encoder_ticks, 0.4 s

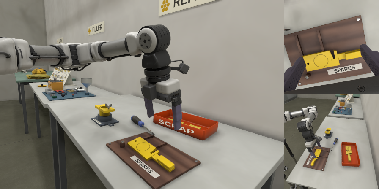R joints -32 91 81 124 98 95 -78, 634 -205 125, 24 -4 -97, -23 -97 -2, 102. Torso joints 625. Base. Camera 237 -450 285, 76 62 -19, 64 -77 4
1683,3086,2975,3463,3162,3125,1163,102,625,0,0,2048

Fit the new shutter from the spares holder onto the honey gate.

1685,3080,2972,3507,3129,3134,1123,102,625,0,0,2048
